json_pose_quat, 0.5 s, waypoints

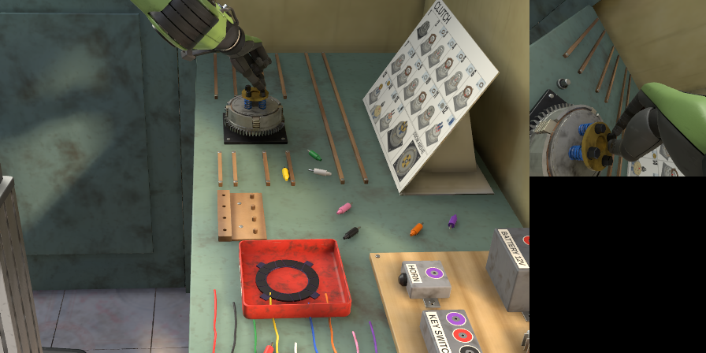R 382 -534 106, -2 -51 -86, 100 -9 3, 0, tips 15 36 124, 16 58 125, 6 44 74, -10 40 65. Base. Camera -1148 -604 814, 85 3 -53, 5 -100 3
{"arm": {"position": [0.382, -0.534, 0.106], "rotation": [0.192, 0.715, 0.646, -0.186], "gripper": 0.000, "thumb": [0.015, 0.036, 0.124], "index": [0.016, 0.058, 0.125], "middle": [0.006, 0.044, 0.074], "ring": [-0.010, 0.040, 0.065]}, "base": [0.000, 0.000, 0.000]}

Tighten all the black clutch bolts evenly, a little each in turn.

{"arm": {"position": [0.383, -0.534, 0.106], "rotation": [0.112, 0.859, 0.471, -0.168], "thumb": [0.018, 0.059, 0.114], "index": [0.020, 0.036, 0.114], "middle": [0.007, 0.044, 0.069], "ring": [-0.010, 0.040, 0.061]}}
